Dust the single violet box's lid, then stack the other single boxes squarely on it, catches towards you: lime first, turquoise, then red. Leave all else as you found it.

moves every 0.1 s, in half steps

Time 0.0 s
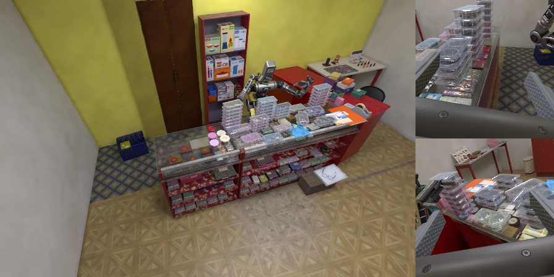C543 R666785796586507450449511415110e584840801 L750804796411507454457525587110e793865852

hold
R500498500 L500498500
R500490500e500490500 L500490500e500490500
R500480500e500480500 L500480500e500480500
R500470500e500470500 L500470500e500470500
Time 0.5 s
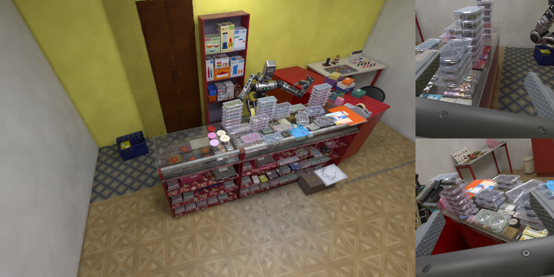C543 R666783796586507449449511415110e584838801 L750801796411507454457525587110e793863852

R500462500e500462500 L500462500e500462500
R500454500e500454500 L500454500e500454498
R500448500e502448498 L500448500e500450496
R500450500e502452498 L500450500e500452498
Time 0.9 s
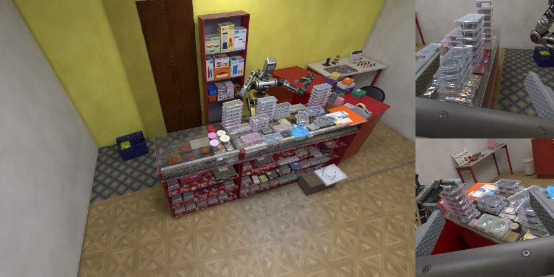C543 R666773796586507449449511415110e584828800 L750791796411507454457525587110e793853851

R500456500e500456500 L500456500e500456500
R500456500e500458500 L500456500e500456500
R500458500e500458500 L500456500e500456500
R500458500e500458500 L500458500e500458500
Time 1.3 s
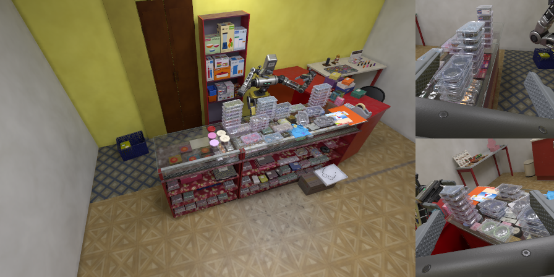C543 R666763796586507450449511415110e584818800 L750781796411507454457525587110e793843851

R500460500e500460500 L500462500e500460502
R500458500e500458500 L500460500e500458502
R500456500e500456500 L500456500e500456500
R500456500e500456500 L500456500e500456500
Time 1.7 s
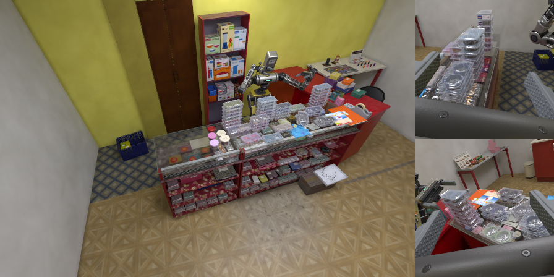C543 R666754796586507449449511415110e584809800 L750772796411507454457525587110e793834851

R500458500e500456500 L500456500e500456500
R500458500e498458500 L500458500e500458500
R500458500e500458500 L500458500e500458500
R500456500e500456500 L500456500e500456500
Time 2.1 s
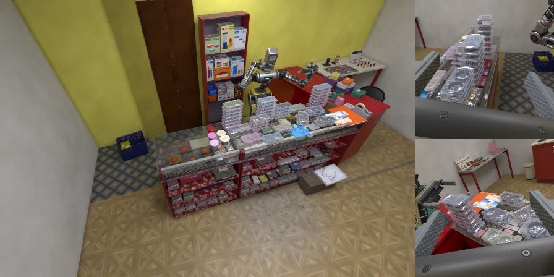C543 R666744796586507449449511415110e584799800 L750762796411507454457525587110e793824851

R500456500e500456500 L500454500e500456500
R500456500e500456500 L500458500e500458500
R500460500e500460500 L500460500e500460500
R500462500e500462500 L500462500e500462500
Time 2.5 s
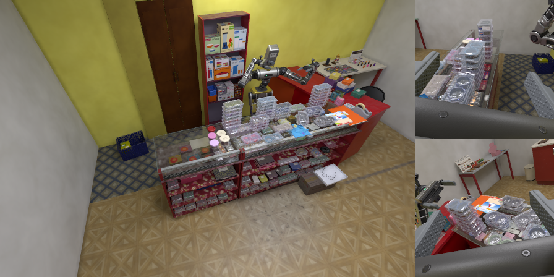C543 R666735796586507449449511415110e584790800 L750753796411507454457525587110e793815851

R500462500e500462500 L500462500e500462500
R500464500e498464500 L500464500e500464502
R500470500e496468502 L500470500e500468504
R500480500e496478502 L500480500e500478504
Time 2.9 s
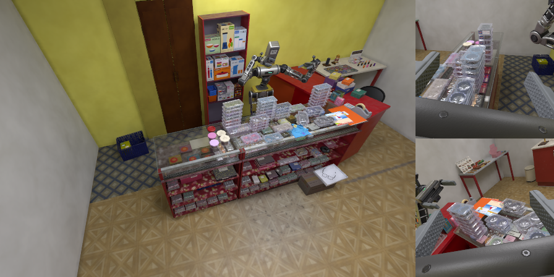C543 R666727796586507450449511415110e584782800 L750745796411507454457525587110e793807851

R500490500 L500490500e500488502
hold
hold
hold
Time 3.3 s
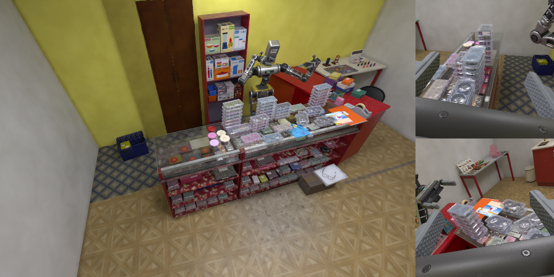C543 R666726796586507449449511415110e584781801 L750744796411507454457525587110e793806852

L500498500 E510505
E531517
E554529
E561533
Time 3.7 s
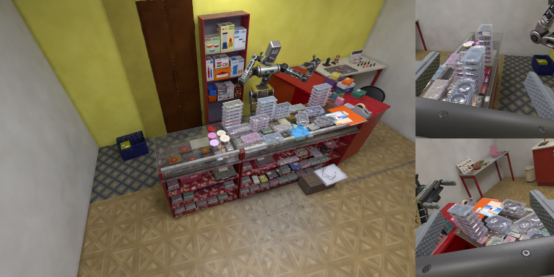C543 R666726796586507449449511415110e584781801 L750744796411507454457525587110e793805852

E548526
hold
hold
hold
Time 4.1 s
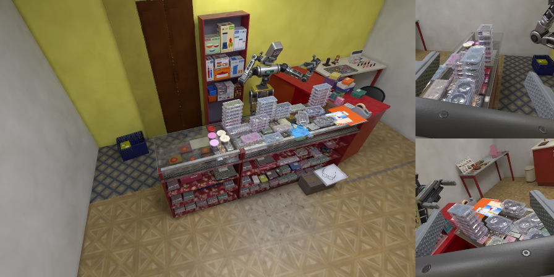C543 R666726796586507449449511415110e584781801 L750744796411507454457525587110e793805852

hold
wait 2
R487544502499494504500 L486528469522486493500
R476590502500488506500 L471556439541470485500
R468608499500486506500 L464566428548464483500
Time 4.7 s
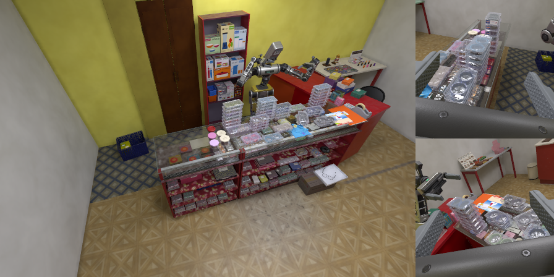C543 R664736796588509453452509413110e579790804 L747750790417519447449514585110e794803853

R469606497499486508500e463616555 L467566431550464484500
R471604487499486508500e480616561 L473566433550462484500
R470604478499486508500e493614568 L474566436548460485500
R466606481499486508500e501606573 L478568443545458488500
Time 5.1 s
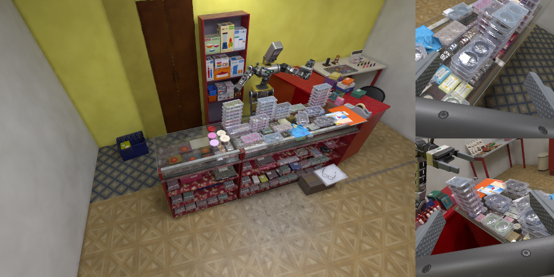C543 R657758794592513463462506408110e574816817 L741765775438549439428492569110e793795848

R467606490499486508500e508598577 L485566452541454493500
R472608501499486508500e516588580 L495564462537448496500
R473608509499486508500e521578584 L499564468533446497500
R477608517501486509500e523568589 L503564474530444500500
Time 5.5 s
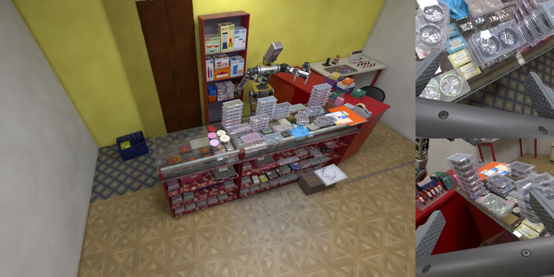C543 R650781794595517472472503404110e577836835 L739779766463569438408480533110e790792841

R482610521500488511500e523556589 L506562479527444501500
R484610520500490513500e521544588 L510560484523442502500
R485610518502490513500e517530583 L512560490520440503500
R486612514503492516500e513520577 L513558492520440503500
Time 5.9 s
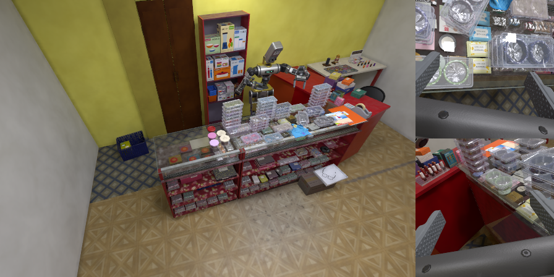C543 R646805798595525480479502402110e582846855 L741792762489580441404477487110e786792837

R488614510504496518500e511514570 L517558495518440502500
R492614510505500521500 L518556498516440504500
R497614514506500524500 L516556502516440504500e490492488
R501614515508504524500 L518556502514438503500e498470493
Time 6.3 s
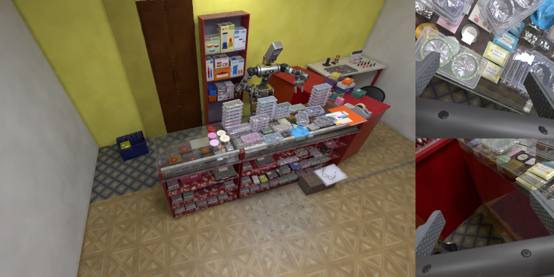C543 R644830801590539483481502402110e585848870 L744805762511587452420479443110e782792833

R505614517508506526500 L519554505512438502500e498464493
R508612518509508529500 L519554507513438505500e491470488
R510610519510510531500 L517554506513438505500e486466484
R514612520510512531500 L515554505514438503500e480474480
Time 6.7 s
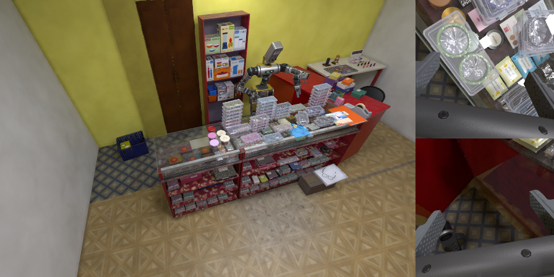C543 R646855805579558481474504403110e587848881 L748817763528591471456485412110e781785830

R513610522509514533500 L514554507512440502500e478482479
R513610522509514533500 L514554507512440502500e474484482
R513610522509514533500 L514554507514438503500e474496478
R513610522509514533500 L512554507513438505500e470504477
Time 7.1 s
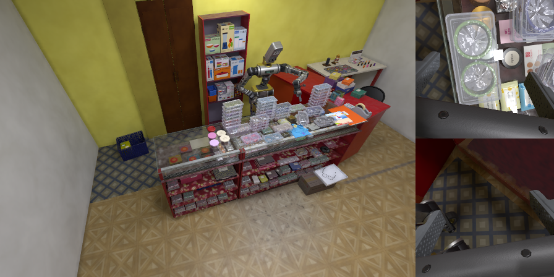C543 R650880810561577479464504407110e593848888 L752829764535594495501494400110e775782825

R513610524509514533500 L510550508512444502500e471508479
R512610526510514531500 L507530505506466500500
R512600521510512531500 L501510503502488501500
R506560513506508519500
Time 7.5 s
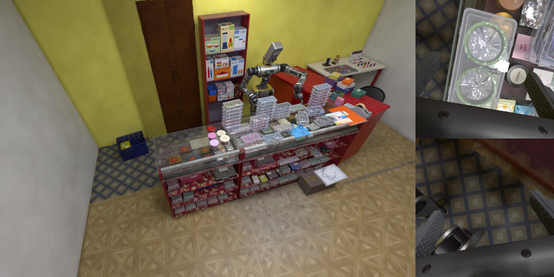C543 R653903815539590481454501411110e603851892 L753836766533594510528500404110e771784823

hold
hold
hold
hold
hold
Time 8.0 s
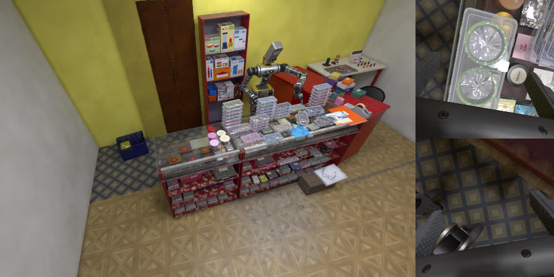C543 R653906815536591481453500412110e604851892 L753836766533594510528500404110e771784823

L500530500
L501562498
L501574498
L498566499
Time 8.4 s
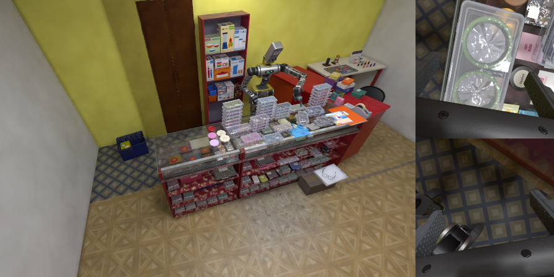C543 R653906815536591481453500412110e604851892 L753847765533594510528500404110e771789823

L498554499
L500542500
L500536500
L500534500
